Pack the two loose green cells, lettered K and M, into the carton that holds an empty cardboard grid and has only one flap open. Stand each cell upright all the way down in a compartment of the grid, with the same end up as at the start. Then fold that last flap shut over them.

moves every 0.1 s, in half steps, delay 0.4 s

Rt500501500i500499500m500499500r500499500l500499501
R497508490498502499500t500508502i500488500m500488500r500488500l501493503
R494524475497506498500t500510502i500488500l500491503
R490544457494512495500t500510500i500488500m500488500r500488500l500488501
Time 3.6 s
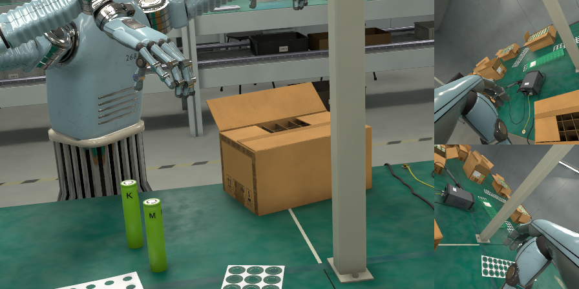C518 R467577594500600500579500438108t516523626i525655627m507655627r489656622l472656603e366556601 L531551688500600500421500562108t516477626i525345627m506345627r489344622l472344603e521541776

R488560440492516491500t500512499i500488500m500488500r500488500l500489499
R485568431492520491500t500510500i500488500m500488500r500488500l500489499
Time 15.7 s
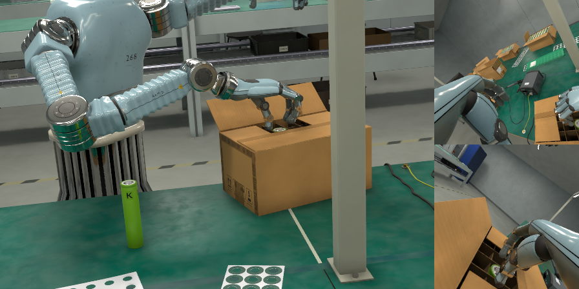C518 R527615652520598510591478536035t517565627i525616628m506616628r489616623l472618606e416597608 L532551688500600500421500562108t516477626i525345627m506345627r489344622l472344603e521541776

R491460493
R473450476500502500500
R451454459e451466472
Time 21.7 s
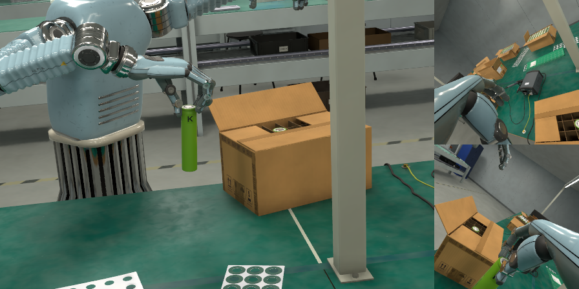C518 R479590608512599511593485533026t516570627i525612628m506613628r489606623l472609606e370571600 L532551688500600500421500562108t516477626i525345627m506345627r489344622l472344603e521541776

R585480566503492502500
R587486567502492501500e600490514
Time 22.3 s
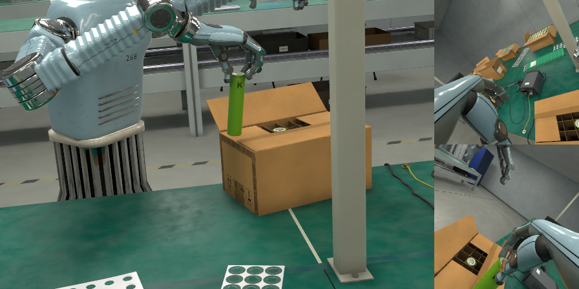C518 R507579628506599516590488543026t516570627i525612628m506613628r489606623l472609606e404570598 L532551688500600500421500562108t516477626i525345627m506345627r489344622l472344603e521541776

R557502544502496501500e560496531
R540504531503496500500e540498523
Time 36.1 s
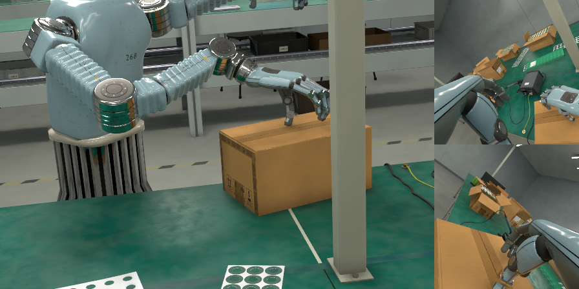C518 R543613649520598493593479469066t516548628i525631628m506631628r489632623l473634606e439591618 L532551688500600500421500562108t516477626i525345627m506345627r489344622l472344603e521541776

R443426489
R439434488
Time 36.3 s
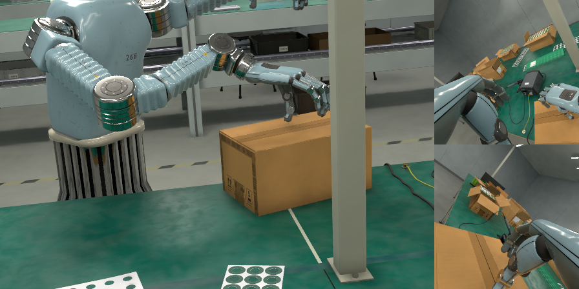C518 R543609648520598493593479469069t516547628i525633628m507632628r489634623l472636606e439589618 L532551688500600500421500562108t516477626i525345627m506345627r489344622l472344603e521541776

R444442487
R457458490
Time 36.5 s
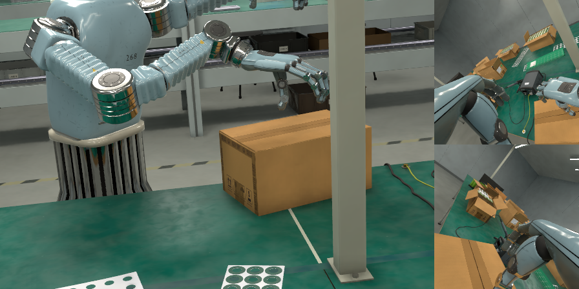C518 R540600648520598493593479469083t516539627i525639628m507639628r489639623l472642606e439584615 L532551688500600500421500562108t516477626i525345627m506345627r489344622l472344603e521541776

R472472494
R487486497
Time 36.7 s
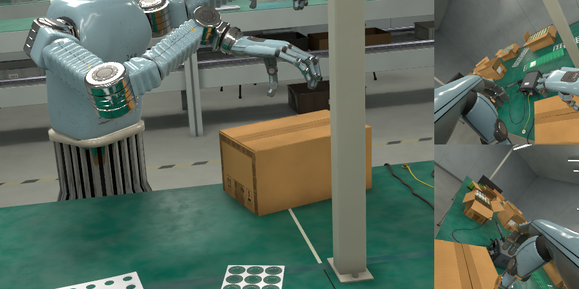C518 R534592647520598493593479469085t516538627i525640628m507640628r489640623l472643606e436580612 L532551688500600500422500562108t516477626i525345627m506345627r489344622l472344603e521541776

R496496499
hold
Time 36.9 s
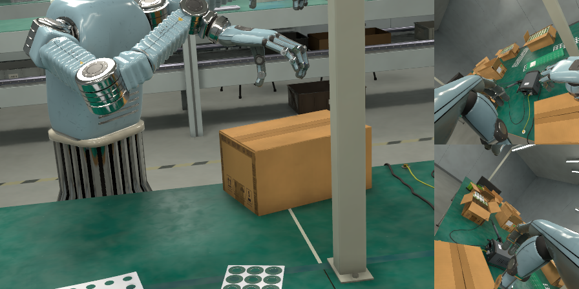C518 R528585645520598493593479469085t516538627i525640628m507640628r489640623l472643606e433577609 L531551688500600500422500562108t516477626i525345627m506345627r489344622l472344603e521541776

hold
hold
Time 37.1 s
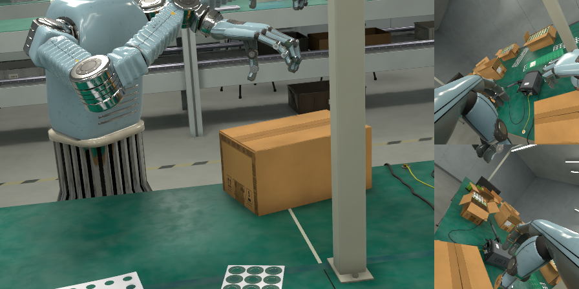C518 R525582644520598494593479469085t516538627i525640628m507640628r489640623l472643606e432576608 L531551688500600500422500562108t516477626i525345627m506345627r489344622l472344603e521541776

hold
hold
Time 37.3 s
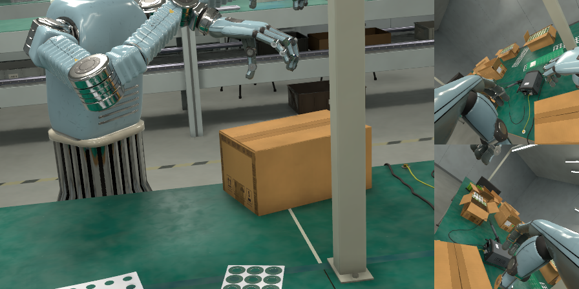C518 R524582644520598493593479469085t516538627i525640628m507640628r489640623l472643606e432575608 L532551688500600500421500562108t516477626i525345627m506345627r489344622l472344603e521541776

hold
hold
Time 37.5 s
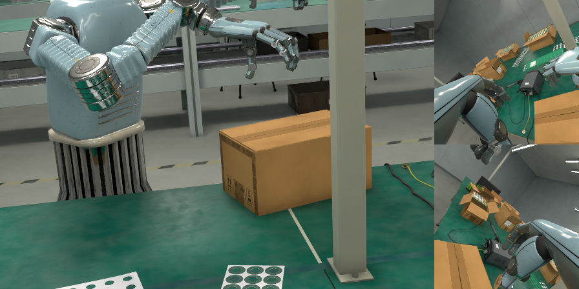C518 R524582644520598493593479469085t516538627i525640628m507640628r489640623l472643606e432575608 L532551688500600500421500562108t516477626i525345627m506345627r489344622l472344603e521541776

hold
hold
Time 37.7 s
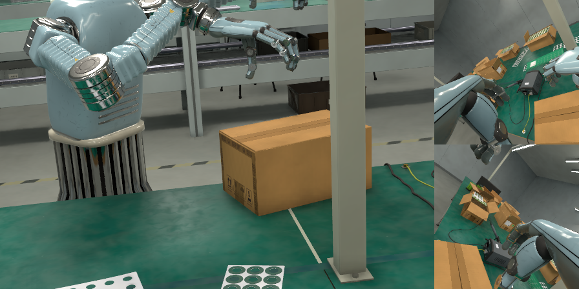C518 R524582644520598493593479469085t516538627i525640628m507640628r489640623l472643606e432575608 L532551688500600500421500562108t516477626i525345627m506345627r489344622l472344603e521541776

hold
hold
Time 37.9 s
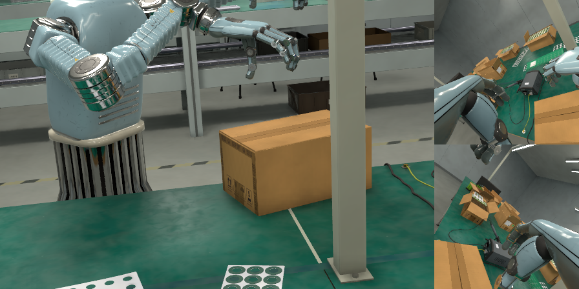C518 R524582644520598493593479469085t516538627i525640628m507640628r489640623l472643606e432575608 L532551688500600500421500562108t516477626i525345627m506345627r489344622l472344603e521541776

done
